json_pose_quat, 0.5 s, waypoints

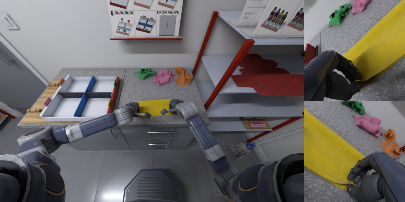R 500 -133 23, 8 0 -100, 99 10 8, 7, tips 15 37 124, 24 58 125, 6 59 125, -10 40 64, -22 40 56. L 479 98 21, 7 0 -100, -100 7 -7, 0, tips 15 -40 124, 24 -56 125, 6 -54 125, -10 -41 63, -21 -40 56. Base. Head 0 52. Camera 109 0 635, 61 0 -79, 0 -100 0
{"right": {"position": [0.500, -0.133, 0.023], "rotation": [0.028, 0.669, 0.742, 0.026], "gripper": 0.007, "thumb": [0.015, 0.037, 0.124], "index": [0.024, 0.058, 0.125], "middle": [0.006, 0.059, 0.125], "ring": [-0.010, 0.040, 0.064], "little": [-0.022, 0.040, 0.056]}, "left": {"position": [0.479, 0.098, 0.021], "rotation": [0.026, -0.683, 0.730, -0.025], "gripper": 0.000, "thumb": [0.015, -0.040, 0.124], "index": [0.024, -0.056, 0.125], "middle": [0.006, -0.054, 0.125], "ring": [-0.010, -0.041, 0.063], "little": [-0.021, -0.040, 0.056]}, "base": [0.000, 0.000, 0.000], "head": [0.000, 0.908]}

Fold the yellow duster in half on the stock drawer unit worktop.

{"right": {"position": [0.492, -0.133, 0.035], "rotation": [0.018, 0.657, 0.753, 0.018], "gripper": 0.034, "thumb": [0.015, 0.022, 0.125], "index": [0.024, 0.071, 0.126], "middle": [0.006, 0.072, 0.126], "ring": [-0.010, 0.040, 0.065], "little": [-0.022, 0.040, 0.059]}, "left": {"position": [0.472, 0.098, 0.034], "rotation": [0.015, -0.672, 0.740, -0.017], "gripper": 0.035, "thumb": [0.015, -0.022, 0.124], "index": [0.023, -0.072, 0.125], "middle": [0.006, -0.072, 0.125], "ring": [-0.010, -0.041, 0.066], "little": [-0.022, -0.040, 0.059]}}
